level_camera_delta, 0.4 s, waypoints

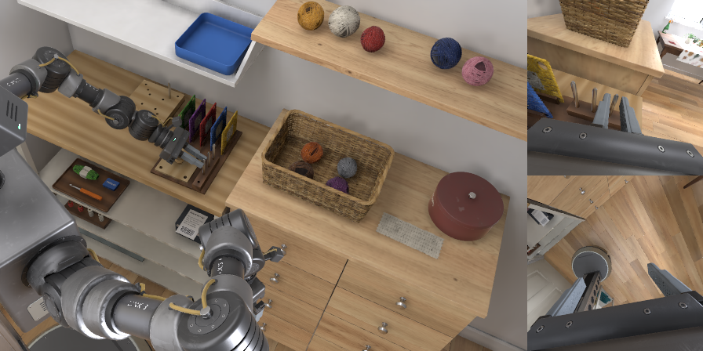R 40 1077 480, 0 100 0, 69 0 -73, 110. L -76 1318 1049, 86 44 -26, -29 0 -96, 18. Base. Camera 1415, 7 79 60, 100 -9 0

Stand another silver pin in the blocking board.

R500500500 L511506497500500500482 B500500500
